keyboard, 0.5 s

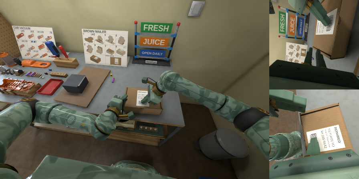R 52 468 300, -50 87 4, 8 0 100, 0. L -53 433 299, 30 39 87, -13 92 -36, 13. Base. Head 8 50. Camera 1336, 0 77 64, 100 0 0

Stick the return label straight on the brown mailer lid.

R> r31
